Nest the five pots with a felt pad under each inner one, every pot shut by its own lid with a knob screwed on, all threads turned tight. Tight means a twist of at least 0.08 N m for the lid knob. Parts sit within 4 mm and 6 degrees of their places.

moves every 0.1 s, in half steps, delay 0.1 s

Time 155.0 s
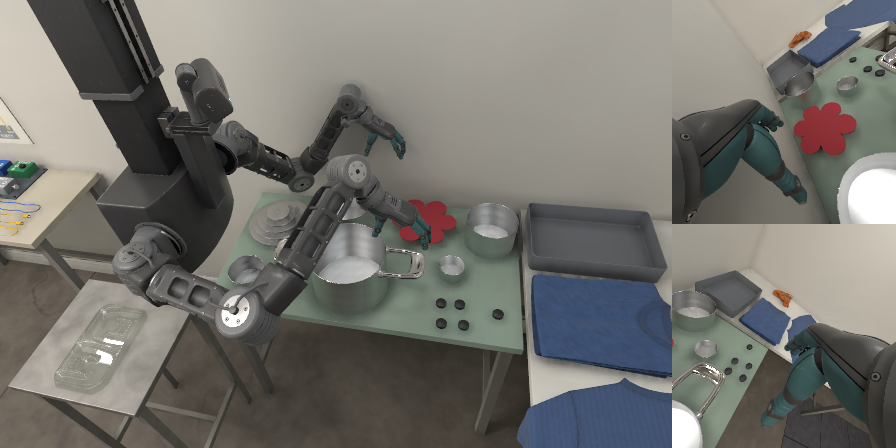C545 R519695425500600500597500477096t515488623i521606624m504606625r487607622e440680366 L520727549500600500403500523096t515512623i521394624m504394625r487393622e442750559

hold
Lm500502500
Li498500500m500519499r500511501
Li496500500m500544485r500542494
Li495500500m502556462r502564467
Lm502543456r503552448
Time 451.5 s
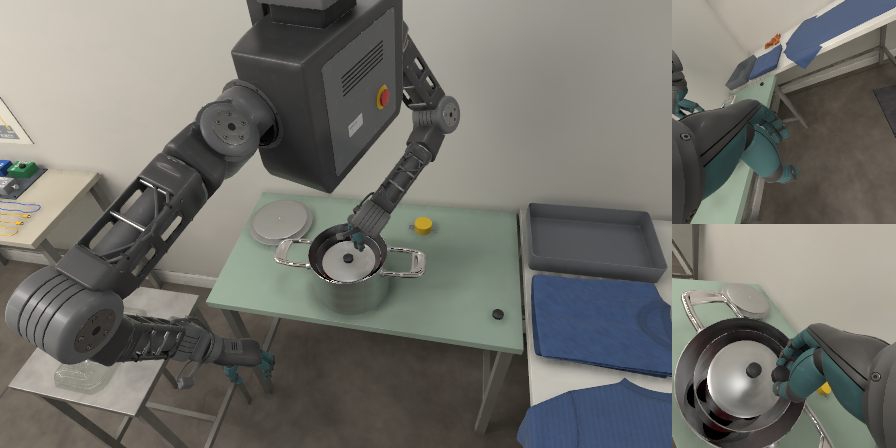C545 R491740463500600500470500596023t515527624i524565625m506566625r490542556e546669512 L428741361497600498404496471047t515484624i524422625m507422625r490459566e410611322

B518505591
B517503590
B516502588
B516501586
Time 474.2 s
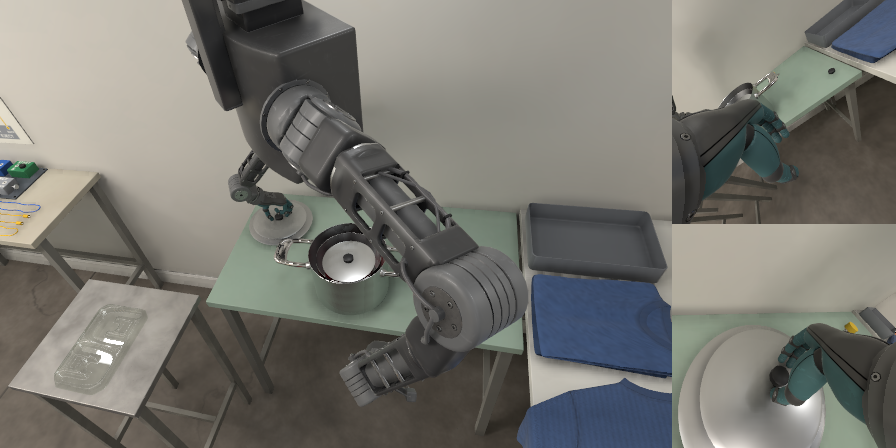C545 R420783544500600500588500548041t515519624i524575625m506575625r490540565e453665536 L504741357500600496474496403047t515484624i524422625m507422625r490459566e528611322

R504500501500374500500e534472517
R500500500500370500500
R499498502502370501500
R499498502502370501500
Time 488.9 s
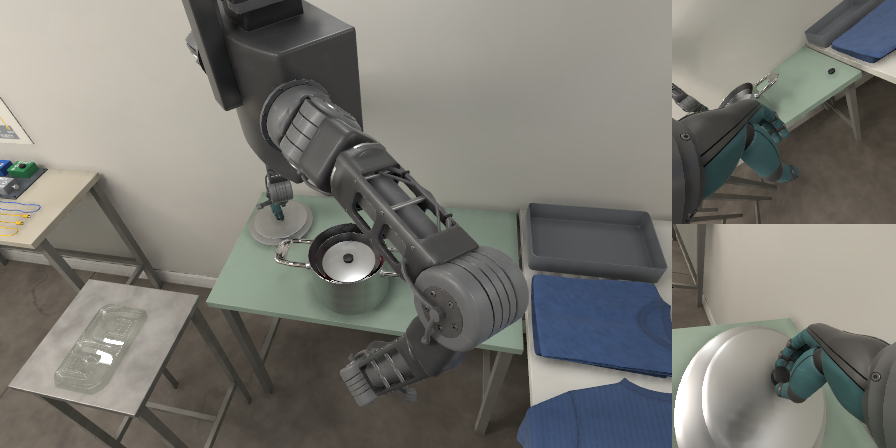C545 R420784545500600500469500595022t512527624i525564625m507565625r490543556e427655557 L504741357500600496474496403047t515484624i524422625m507422625r490459566e529611322

hold
hold
Rt509521494i497490497m499489496
Rt503507499i499496499m500496499e508500501
R498500499t500499500i500501500m500501500
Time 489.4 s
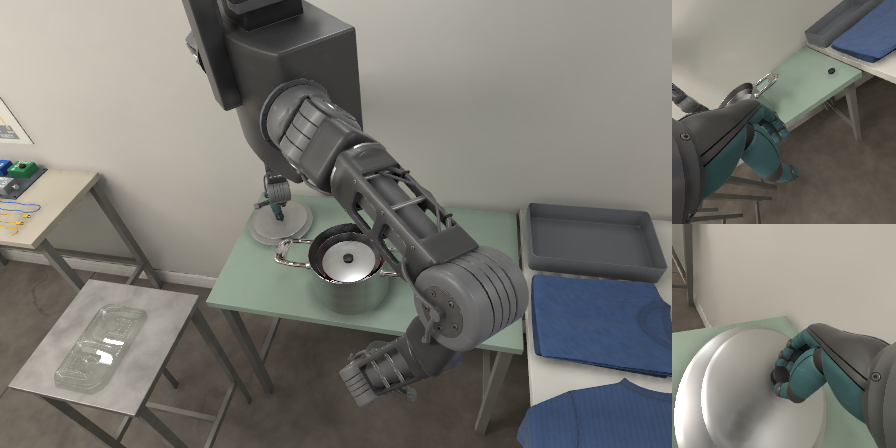C545 R420784545500600500470500595023t512527624i525564625m507566625r490543556e428655557 L504741357500600496474496403047t515484624i524422625m507422625r490459566e529611322

Rt500497500i500503500m500503500
Rt501496500i500505500m500505500
Rt503493500i500510500m500509500r500498504
Ri499508500m499506500r500497506
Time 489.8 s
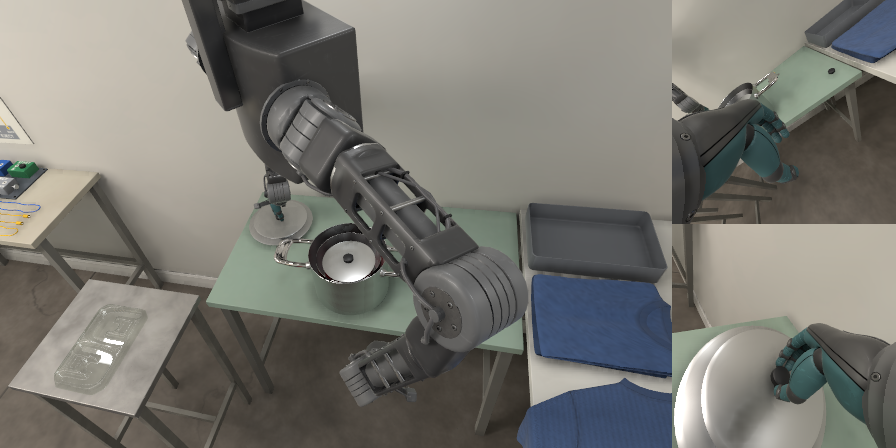C545 R420784545500600500470500595031t512523624i525568625m507570626r490543556e428655558 L504741357500600496474496403047t515484624i524422625m507422625r490459566e528611322

Rt502497500r500497507
Rt501500500i499501500r500499505
Rt501501500r500500504
hold
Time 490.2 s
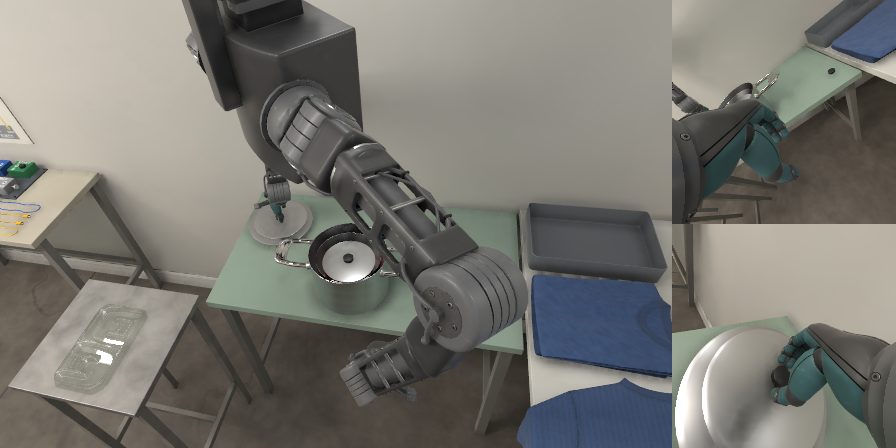C545 R419784545500600500469500595040t514519624i524574625m506575626r490540564e428655557 L504741357500600496474496403047t515484624i524422625m507422625r490459566e528611322

Rr500500502
hold
R503500499e513500498
Rt500505501i500494500m500494500e520500498
Rt500511501i500488500m500487500
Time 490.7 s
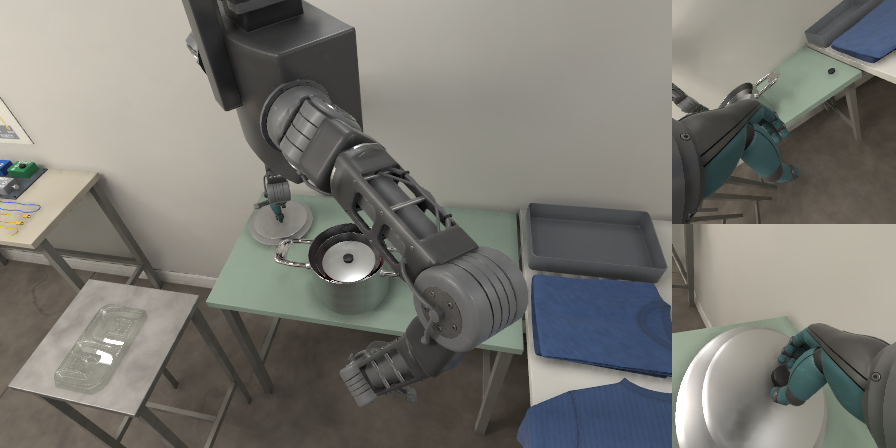C545 R420784545500600500469500595040t515519624i524574625m506575626r490540566e430655557 L504741357500600496474496403047t515484624i524422625m507422625r490459566e528611322

Rt500511500i500487500
Rt500506500i500497500m500498500
Rt501509497i499498498m500498497r500500499
Rt503521493i498492496m500492495r500500497
